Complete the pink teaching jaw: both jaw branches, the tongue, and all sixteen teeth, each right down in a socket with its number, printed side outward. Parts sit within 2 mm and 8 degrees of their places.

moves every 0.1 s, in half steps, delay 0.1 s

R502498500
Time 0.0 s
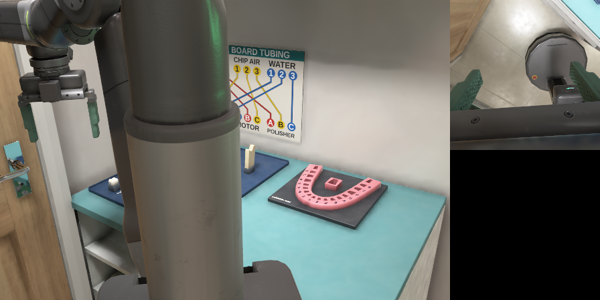C524 R420580440500600500599500511110e473506366

B501502497
R502500498 B503507488
B506515476
B509522465
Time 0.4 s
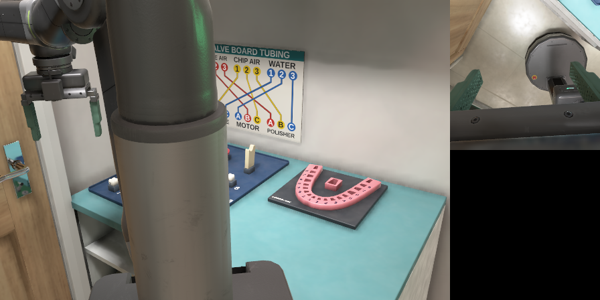C524 R421580444500600500600500508110e471506368

B512528455
B514533445
B516538437
B518541432
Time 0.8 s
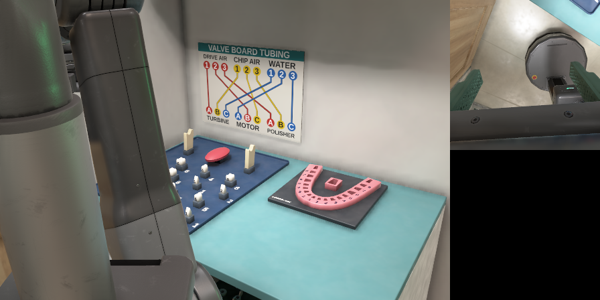C524 R424580457500600500600500494110e464506373

B520544428
B521545425
B521545424
B520545426
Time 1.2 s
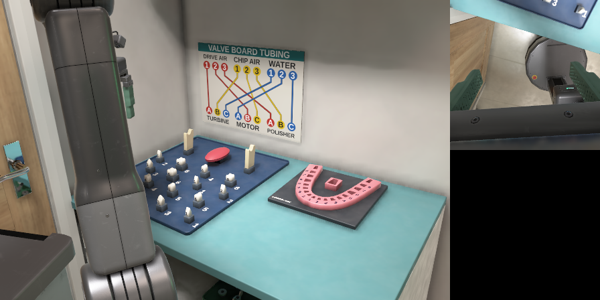C524 R435580479500600500595500469110e452506389

B519543429
B518540434
B516535441
B514530449
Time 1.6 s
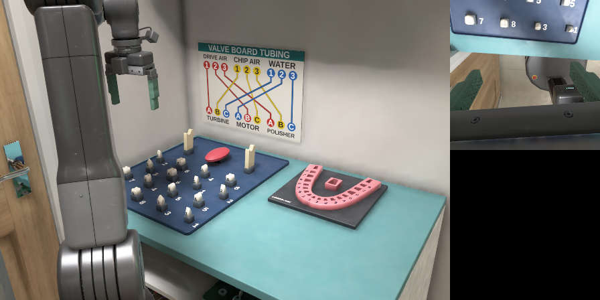C524 R446580493500600500588500452110e447506400

B511525459
B507519469
B504512481
B502505492
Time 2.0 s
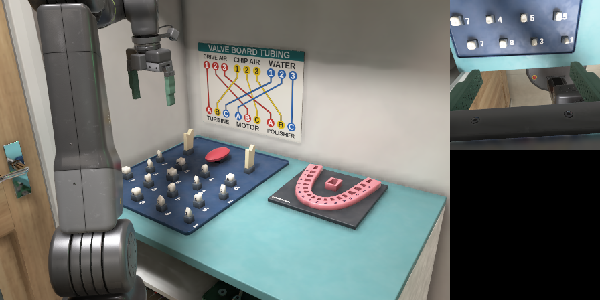C524 R454581501500600500581500442110e444506409

hold
hold
hold
hold
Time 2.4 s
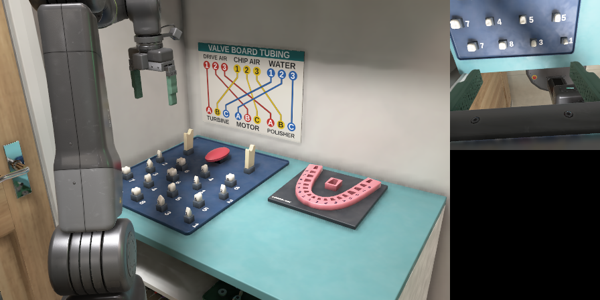C524 R455580501500600500581500441110e444506410

hold
hold
R491494485500498500500
R479488471500496500500
R462480451500494500500
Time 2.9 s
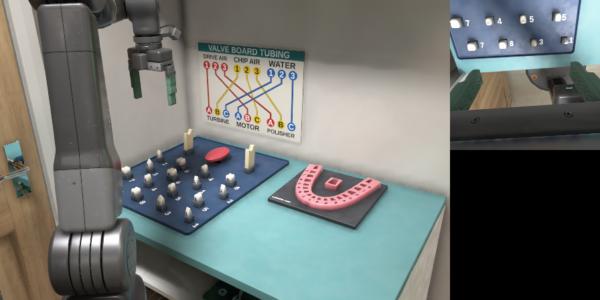C524 R453580499500600500582500442110e444505407

R452476438500492500500
R458478447502492501500
R474486465
R488494483500498500500
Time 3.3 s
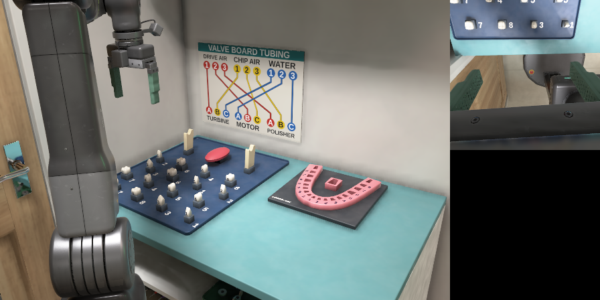C524 R445576489500600501584500446110e444504397

hold
hold
hold
R501498498
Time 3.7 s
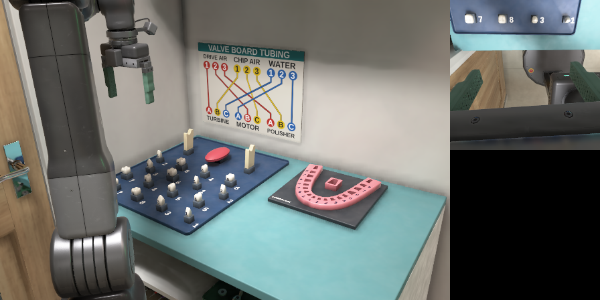C524 R443575487500600501585500447110e444503395

hold
R502498497
hold
R501498498
hold
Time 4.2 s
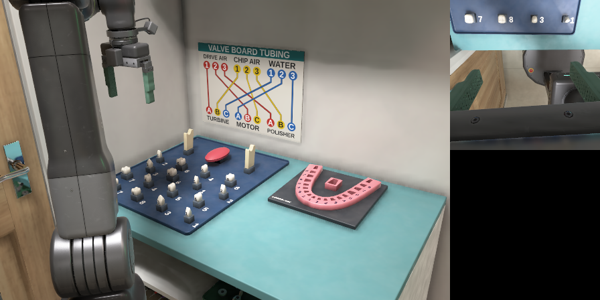C524 R443575487500600501585500447110e444503395

hold
R507494508
R514490521499500502464
R530508546499502502500
R545530570500504500500
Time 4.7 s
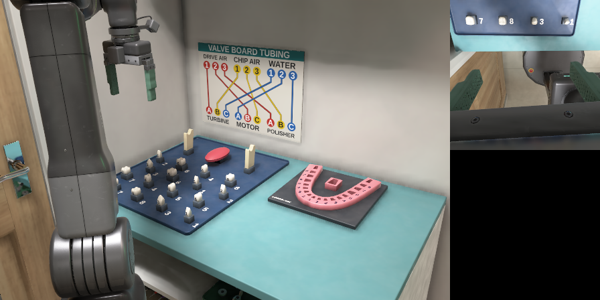C524 R445573489500600500585500447110e444504397

R554548584
R557560590501502498500
R557566590501504498500
R556568588
